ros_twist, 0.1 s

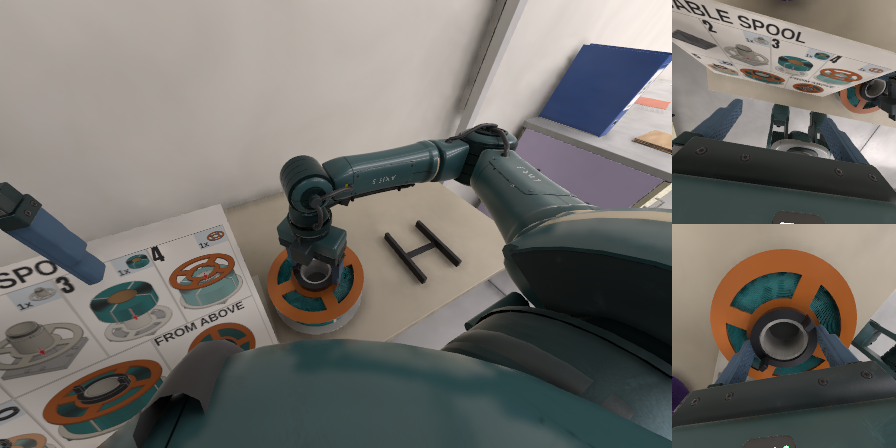R 341 -114 94, 0 0 -100, -79 -61 0, 83. L 299 170 314, 0 0 -100, 0 -100 0, 110. Base. Camera 100 -37 485, 62 -32 -72, -46 -89 0

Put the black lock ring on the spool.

right_twist: {linear: {x: 0.000, y: 0.000, z: 0.000}, angular: {x: 0.00, y: 0.00, z: -1.97}}
right_gripper: {position: 0.073}
left_twist: {linear: {x: 0.000, y: 0.000, z: 0.000}, angular: {x: 0.00, y: 0.00, z: 0.00}}
left_gripper: {position: 0.110}
cmd_vel: {linear: {x: 0.000, y: 0.000}, angular: {z: 0.00}}
